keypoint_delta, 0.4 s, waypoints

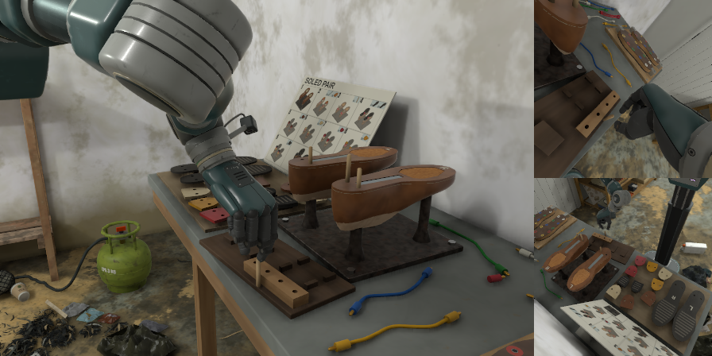R -22 327 627, 0 100 0, 75 0 -66, 7, tips 15 31 125, 15 63 125, 6 44 74, -10 40 66, -22 39 59. Base. Camera 1226, 0 32 95, 100 0 0

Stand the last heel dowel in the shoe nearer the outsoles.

R506523508498501505505501499t500500500i500500500m500500499r500500500l500500500 B500500500
